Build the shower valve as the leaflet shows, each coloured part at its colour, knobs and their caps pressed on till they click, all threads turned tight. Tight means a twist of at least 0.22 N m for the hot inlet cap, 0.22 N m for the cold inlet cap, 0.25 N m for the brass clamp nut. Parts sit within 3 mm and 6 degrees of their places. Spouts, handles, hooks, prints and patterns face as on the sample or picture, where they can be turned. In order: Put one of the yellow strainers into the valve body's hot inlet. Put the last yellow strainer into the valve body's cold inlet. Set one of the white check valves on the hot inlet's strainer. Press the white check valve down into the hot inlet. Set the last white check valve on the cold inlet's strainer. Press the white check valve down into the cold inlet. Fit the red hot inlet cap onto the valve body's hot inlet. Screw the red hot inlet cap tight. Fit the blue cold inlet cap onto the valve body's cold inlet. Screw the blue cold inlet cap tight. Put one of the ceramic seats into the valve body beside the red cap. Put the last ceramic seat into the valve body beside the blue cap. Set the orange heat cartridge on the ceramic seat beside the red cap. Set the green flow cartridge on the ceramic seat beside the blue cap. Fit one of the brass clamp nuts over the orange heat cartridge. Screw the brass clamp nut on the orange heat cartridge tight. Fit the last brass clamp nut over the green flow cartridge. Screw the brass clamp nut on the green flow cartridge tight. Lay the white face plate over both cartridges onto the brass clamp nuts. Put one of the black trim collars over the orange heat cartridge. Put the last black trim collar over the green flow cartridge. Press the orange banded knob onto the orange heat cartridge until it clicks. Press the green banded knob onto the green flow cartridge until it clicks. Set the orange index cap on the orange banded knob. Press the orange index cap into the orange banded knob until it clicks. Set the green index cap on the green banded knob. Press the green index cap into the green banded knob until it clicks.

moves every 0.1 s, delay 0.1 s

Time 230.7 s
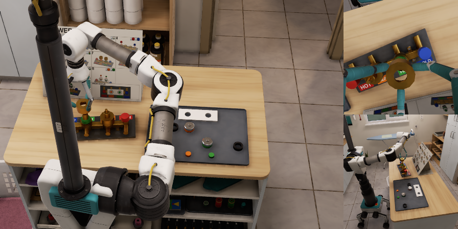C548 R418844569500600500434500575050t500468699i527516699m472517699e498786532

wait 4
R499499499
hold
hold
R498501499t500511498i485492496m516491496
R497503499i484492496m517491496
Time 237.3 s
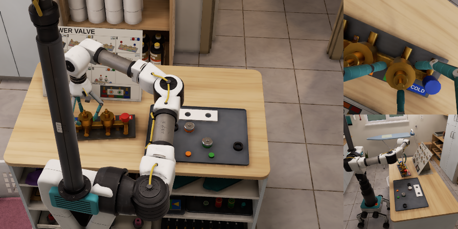C548 R418862570500600500400500493062t500463699i532519699m467519699e499792532

R499499499500422500500
R499499499500422500500
R498499499501422500500
R498499499501422500500
R498499499501422500500
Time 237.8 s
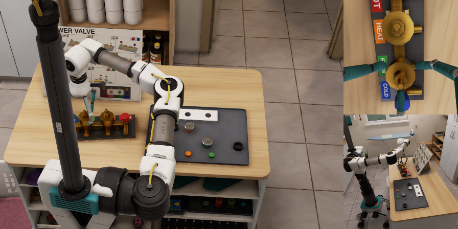C548 R418862570500600500462500408062t500463699i532519699m467519699e499793532

R499499499500422500500
R499499499500422500500
R499499499500422500500
R499499499501422500500
R499499499501422500500
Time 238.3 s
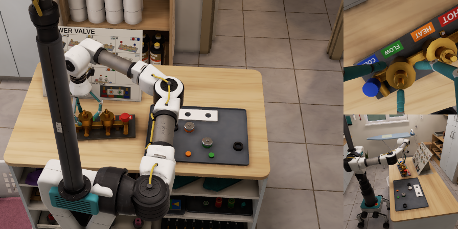C548 R418862570500600500566500425062t500463699i532519699m467519699e499794533

R499499499501422500500
R499499500500422500500
R499499500500422500500
R499499500500422500500
R499499499500422500500
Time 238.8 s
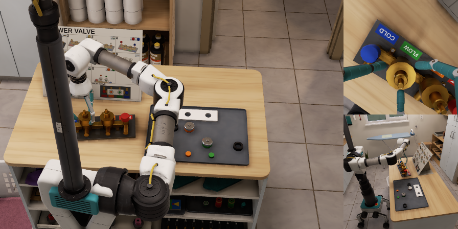C548 R418862570500600500596500526062t500463699i532519699m467519699e499795533

R499499499500422500500
R499500499500422500500
R498500499501422500500
R499500499501422500500
R499499499500422500500
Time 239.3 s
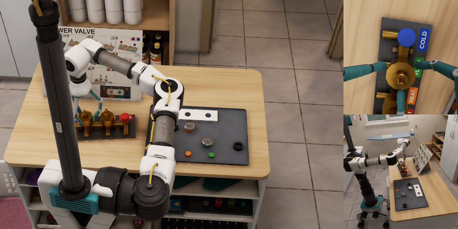C548 R418862570500600500519500598062t500463699i532519699m467519699e499795533

R499499499500422500500
R498499499500436500500
R498499499500459500500
hold
hold
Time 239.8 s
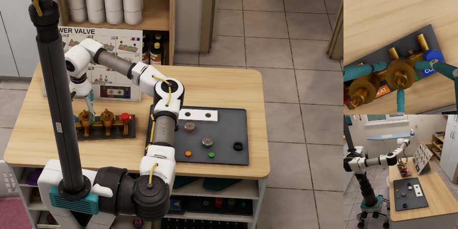C548 R418862570500600500435500576062t500463699i532519699m467519699e499796533

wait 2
Rt500502500i498499500m502499500
Rt500504500i496498500m504498500
Rm504498500
Rt500504500i496497500m504498500
Rt500504500i496497500m504497500
Rt500500501i499499500m501499500
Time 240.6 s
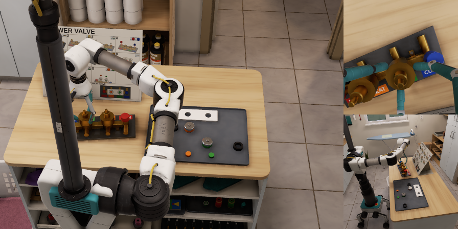C548 R418862570500600500434500575053t500467699i528516699m471517700e499796533

Rt500504499i493496498m507496498
Rt500510498i487493497m513493497
R499499499500504500500t500513497i484491496m517491496
R499499499500524500500m516491496
R499499499500548500500
R499499499500567499500i484492496
R499499499500575499500m515490496
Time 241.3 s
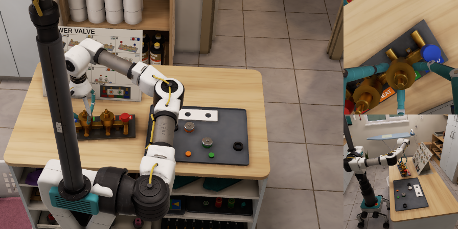C548 R418862570500600500460500592050t500469699i527515699m473516699e499796533

R499499499500578500500
R499499499500579500500
R499499499500579500500
R499499499500578500500
R499499499500578500500
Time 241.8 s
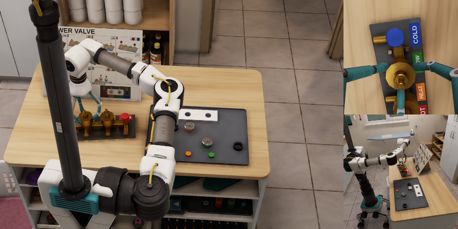C548 R418862570500600500564500577050t500469699i527516699m473516699e499795533

R499499499500578500500
R499499499500578500500
R499499499500578500500
R499499499500578500500
R499499499500578500500
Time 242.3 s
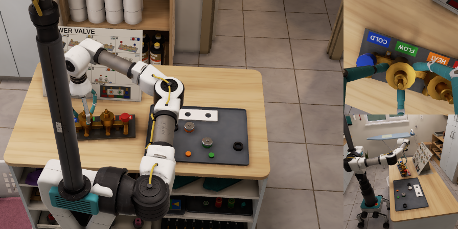C548 R418862570500600500597500477050t500469699i527516699m473516699e499794533

R499499499500578500500
R499499499500578500500
R499499499500578500500
R498499499500579500500
R498499499500579500500
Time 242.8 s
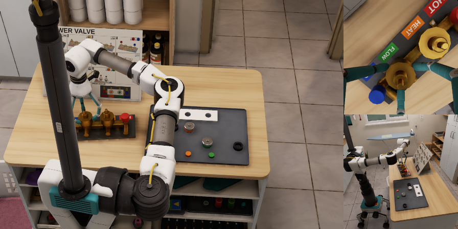C548 R419862570500600500522500402050t500469699i527516699m473516699e500794533

R498499499500578500500
R499499499500578500500
R499499499500578500500
R499499499500578500500
R499499499500578500500
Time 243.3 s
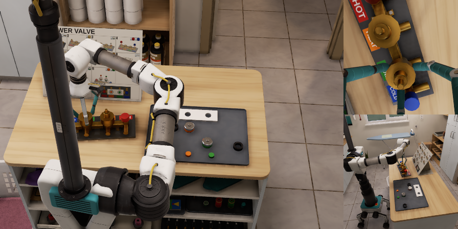C548 R418862570500600500422500437050t500469699i527516699m473516699e499793532

R499499500500578500500
R499499500500575500500
R499499499500554500500i483493496
R499499499500530500500
hold
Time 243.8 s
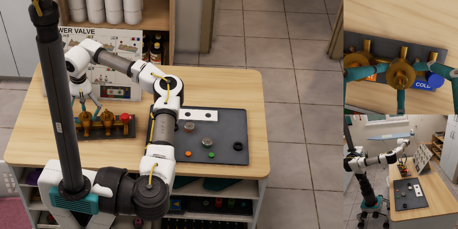C548 R418862570500600500405500530050t500469699i527516699m473516699e499792532

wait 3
Rt500505499i492496498m508495498
Rt500499500i500500501m500500501
Ri501501500m499500500
Rt500499500i501501500m499501500
Rt500498500i501501499m498501499
Rt500497500i502501500
Ri502501500m498501500
Rt500498500i502501500m498501500
R499499499500487500500
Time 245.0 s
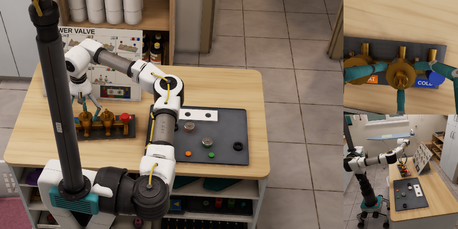C548 R418862570500600500406500535058t500464699i530518700m469518699e499792532

R499499499500463500500i501500500
R499499499500440500500i501500500
R499500499500427500500
R499500500500423500500
R499499500500422500500t500499500
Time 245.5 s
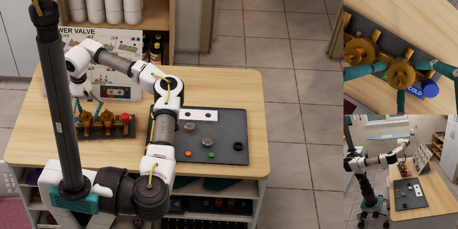C548 R418862570500600500402500482061t500463699i532519699m468519699e500792532

R498499499501422500500
R498499499501422500500
R498499499501422500500
R499499499500422500500
R499499499500422500500
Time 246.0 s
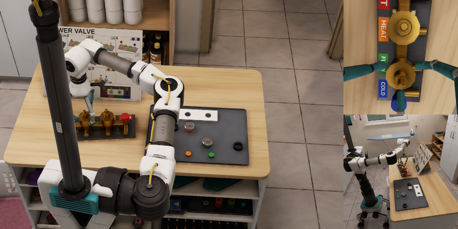C548 R418862570500600500472500404062t500463699i532519699m468519699e499793532

R499499499500422500500
R499499499501422500500
R499499499501422500500
R499499499501422500500
R499499499500422500500
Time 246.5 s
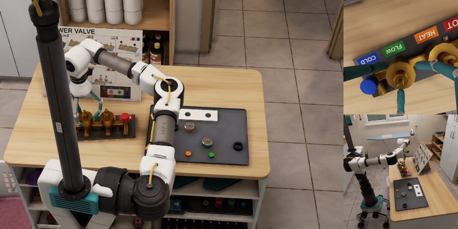C548 R418862570500600500574500433062t500463699i532519699m468519699e500794533

R499499499500422499500
R499499499500422500500
R499499499500422500500
R499499500500422500500
R499500500500422500500
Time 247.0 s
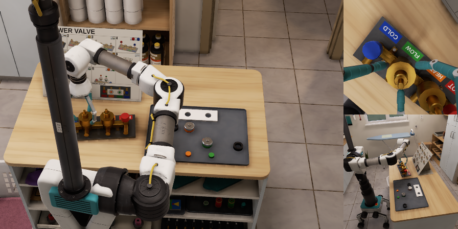C548 R418862570500600500593500537062t500463699i532519699m468519699e499795533

R498500499500422500500
R498499499500422500500
R499499499500422500500
R499499499500422500500
R499499499500422500500
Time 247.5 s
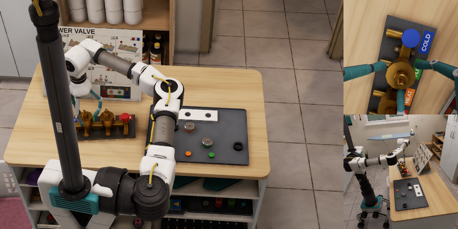C548 R418862570500600500508500600062t500463699i532519699m468519699e499795533

R499499499500435500500
R499499499500459500500
hold
hold
hold
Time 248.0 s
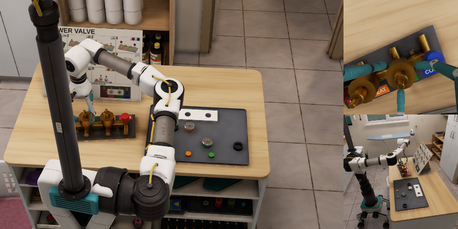C548 R418862570500600500434500575062t500463699i532519699m468519699e499796533

hold
Rt500502500i498498500m502499500
Rt500504500i496497500m504497500
hold
Rt500504500i496498500m504497500
Rt500504500i499500500m504498500
Rt500499500m500501500
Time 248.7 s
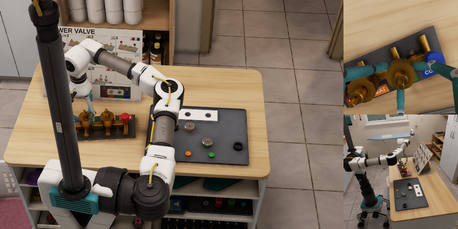C548 R418862570500600500434500575053t500467699i529517699m472517699e499796533

Rt500503499i493496498m506497498
Rt500508498i487492497m512493497
R499499499500504500500t500513498i483490496m517490496
R499499499500524500500t500512498
R498499499500548500500
R498499499500567500500
R498499499500575500500m515491496
R498499499500578500500
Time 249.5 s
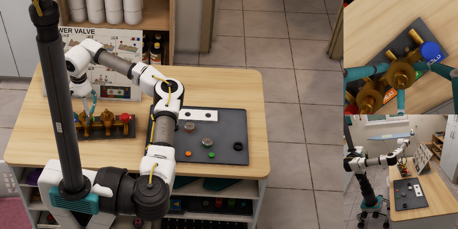C548 R418862570500600500470500595050t500469699i528516699m473516699e499796533

R498499500500578500500
R499500500500578499500
R499500500500578499500
R499499499500579500500
R499499499500579500500
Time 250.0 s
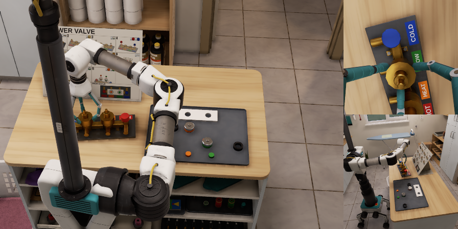C548 R418862570500600500572500570050t500469699i528516699m473516699e499795533

R499499499500578500500
R499500499500578499500
R499500499500578499500
R499499499500578500500
R499499499500578500500
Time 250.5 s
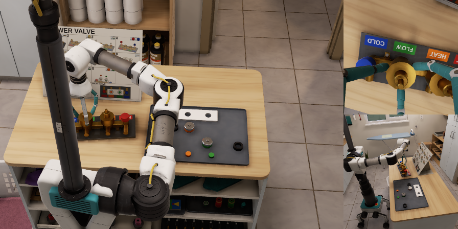C548 R418862570500600500594500466050t500469699i528516699m473516699e499795533

R499499499500578500500i483492496
R499499499500579500500
R499499499500578500500
R499499499500578500500
R499500499500578500500
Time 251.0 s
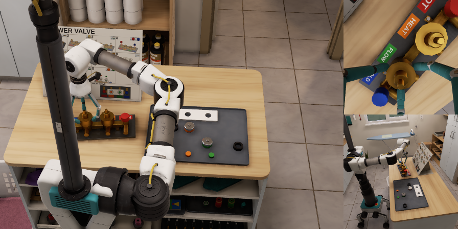C548 R418862570500600500511500401050t500469699i528516699m473516699e500794533

R499500499500578500500
R499499499500579500500
R499499499499578500500
R498499499499578500500
R498499499500578500500
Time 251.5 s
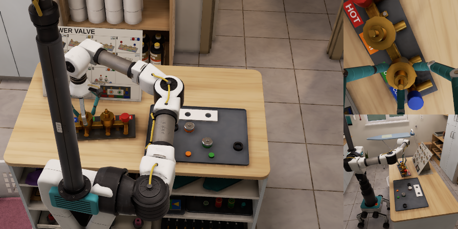C548 R418862570500600500415500447050t500469699i527516699m473516699e499793532

R498499499500574500500
R499499499500554500500
R499499499500530500500
hold
hold
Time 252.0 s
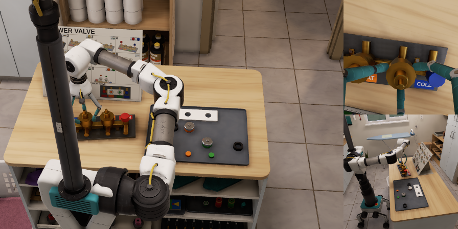C548 R418862570500600500406500533050t500469699i527516699m473516699e499792532

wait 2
Rt500506499i492496498m508495498
Rt500501500i500500501m500500501
Rt500499500i501500500m499501500
Rt500498500i501501500m499501500
Rt500498500i501501500m499501500
Rt500498500i502501500m498501500
Rt500498500i502501500
Rt500498500i502501500m497501500
Ri502501500
hold
R499499499500487500500
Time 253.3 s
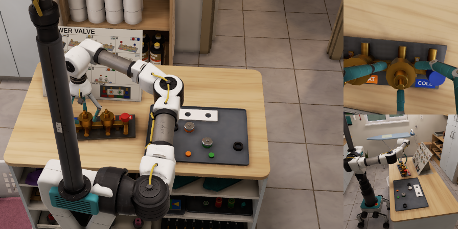C548 R418862570500600500406500535061t500464699i532518700m468518700e499792532

R499499499500463500500
R499500499500440500500
R499500499500427500500
R499500500500423500500
R499499500500422500500
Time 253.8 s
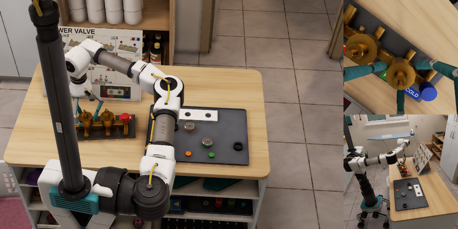C548 R418862570500600500404500471061t500464699i532519700m468518700e499793532

R498499499501422500500
R498499499501422500500
R498499499501422500500
R499499499500422500500
R499499499500422500500
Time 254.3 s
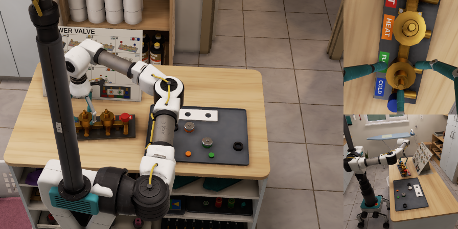C548 R418862570500600500483500401061t500464699i532519700m468518700e499794533

R499499499500422500500
R499499499501422500500
R499499499501422500500
R499499499501422500500
R499499499500422500500
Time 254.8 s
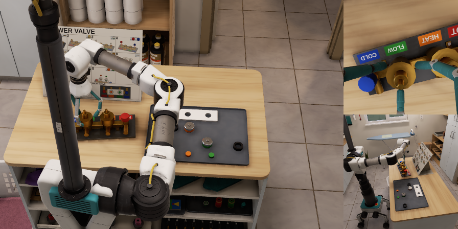C548 R418862570500600500581500442061t500464699i532519700m468518700e499795533

R499499500500422499500
R499499500500422500500
R499499499500422500500
R499499499500422500500
R499499499500422500500
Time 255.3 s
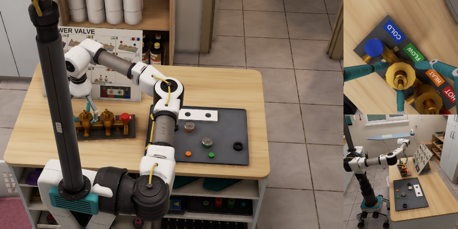C548 R418862570500600500588500547061t500464699i532519700m468518700e499795533

R498500499500422500500
R498500499500422500500
R499500499500422500500
R499499499500422500500
R499499499500422500500
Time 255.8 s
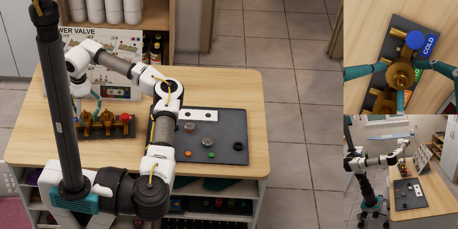C548 R418863570500600500497500600061t500464699i532519700m468518700e499796533

R499499499500436500500
R499499499500459500500
hold
hold
hold
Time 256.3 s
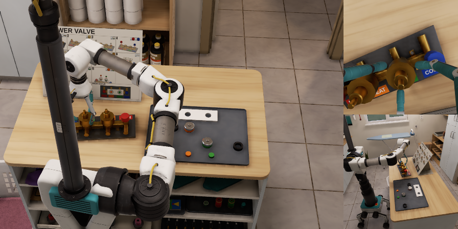C548 R418862570500600500434500575061t500464699i532519700m468518700e499796533

hold
Rt500502501i497498500m503499500
Rt500504501i495497500m505498500
Rt500505500m505498500
Rt500506500i495497500m505497500
Rt500502499i498499499m502498499
Rt500507498i492495498m508495498
Rt500511497i486492496m514492496
Rt500514497i483490495m517490495
R499499499500504500500
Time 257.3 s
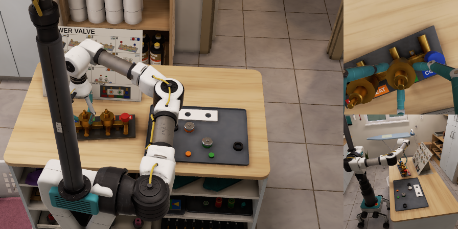C548 R418863570500600500434500575051t500468699i527516699m472516699e499796533

R499499500500524500500
R499499500500548500500i484491496
R498499500500567500500
R498499499500575500500
R499499499500578499500
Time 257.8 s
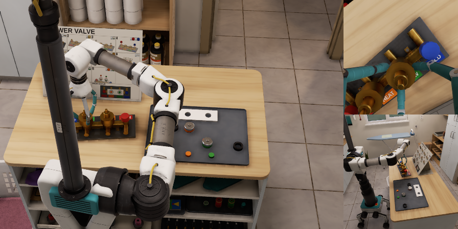C548 R418863570500600500470500595050t500469699i527515699m473517699e499796533

R499499499500579499500
R499499499500579499500
R499499499500578500500
R499499499501578500500i483492496m515489496
R499499499500578500500
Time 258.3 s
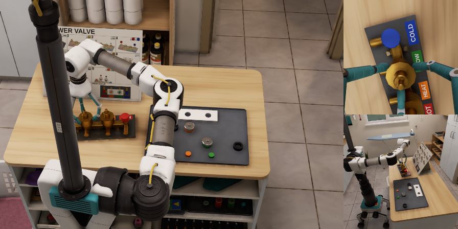C548 R418863570500600500572500569050t500469699i527515699m473517699e499795533

R499499499500578500500
R499499499500578500500
R499499499500578500500
R499499499500578499500
R499499499500578500500
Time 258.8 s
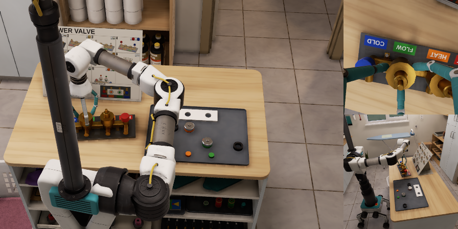C548 R418863570500600500594500466050t500469699i527516699m473516699e499795533

R499499499500578500500
R499499499500578500500
R498499499500579500500
R498499499500579500500
R498499499500578500500
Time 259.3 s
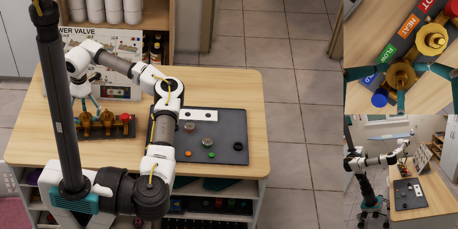C548 R418863570500600500511500401050t500469699i527516699m472516699e500794533

R498499499500578500500
R498499499500578500500
R498499499500578500500
R499499500500578500500
R499499500500578500500
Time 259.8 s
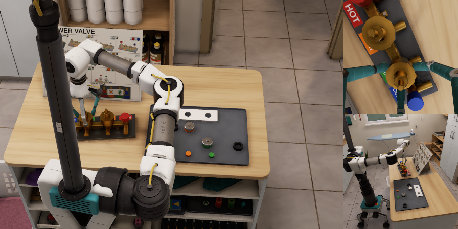C548 R418863570500600500416500446050t500469699i527515699m473516699e499793532

R499499500500574500500
R499499499500554500500
R499499499500530500500
hold
hold
